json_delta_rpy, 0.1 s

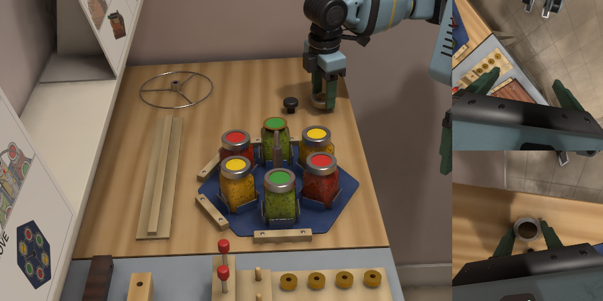R 115 -588 25, -1 -1 -100, 37 93 -1, 53. L 431 -32 252, 0 0 -100, 0 100 0, 110. Base. Camera 1119 285 805, -52 -64 -57, -74 66 -6

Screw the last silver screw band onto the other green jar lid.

{"right": {"position": {"x": 5.6, "y": 2.1, "z": 7.2}, "rotation": {"roll": 0.0, "pitch": 0.0, "yaw": 5.0}, "grip": 0.40}}
